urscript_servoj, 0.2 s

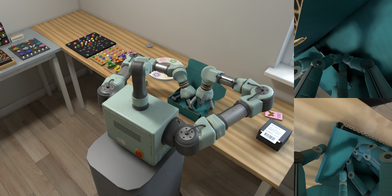R joints 103 30 -100 113 127 -94 31, 441 -85 71, 1 7 -100, 18 98 7, 76, tips 0 -46 146, 40 23 147, -40 24 147. L joints 84 27 -91 104 -99 64 136, 449 -46 23, -9 -58 -81, 13 80 -59, 0, tips 0 7 147, 7 -5 146, -7 -4 147. Torso joints 244. Base. Camera -520 -487 1032, 58 48 -66, 62 -78 -3
servoj([1.7968, 0.5156, -1.7386, 1.9734, 2.2190, -1.6457, 0.5373]) # right
rq_move(118) # right
set_thumb([0.000, -0.046, 0.146]) # right
set_index([0.040, 0.023, 0.147]) # right
set_middle([-0.040, 0.024, 0.147]) # right
servoj([1.4624, 0.4683, -1.5904, 1.8199, -1.7240, 1.1149, 2.3741]) # left
rq_move(255) # left
set_thumb([0.000, 0.007, 0.147]) # left
set_index([0.007, -0.005, 0.146]) # left
set_middle([-0.007, -0.004, 0.147]) # left
set_torso([0.244])
set_base([0.000, 0.000, 0.0000])

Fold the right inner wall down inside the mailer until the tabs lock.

servoj([1.6858, 0.6816, -1.5992, 2.0482, 2.1439, -1.5224, 0.3484]) # right
rq_move(119) # right
set_thumb([0.000, -0.044, 0.146]) # right
set_index([0.039, 0.023, 0.147]) # right
servoj([1.4629, 0.4662, -1.5910, 1.8195, -1.7247, 1.1153, 2.3749]) # left
set_thumb([0.000, 0.003, 0.145]) # left
set_index([0.003, -0.002, 0.144]) # left
set_middle([-0.003, -0.003, 0.145]) # left
set_base([0.000, 0.000, -0.0003])
